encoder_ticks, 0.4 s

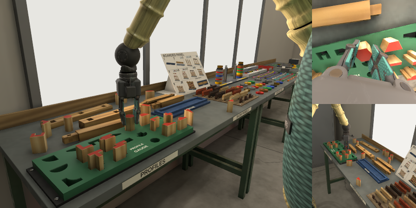R joints 144 -6 5 112 3 -31 -125, 682 -135 68, 0 0 -100, -76 -65 0, 34. Torso joints 550. Base. Camera 300 518 354, 37 -88 -29, -92 -39 1
3689,1976,2109,3327,2086,1691,624,34,550,0,0,2048

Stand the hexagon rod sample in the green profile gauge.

3671,1975,2109,3326,2083,1709,627,24,550,0,0,2048
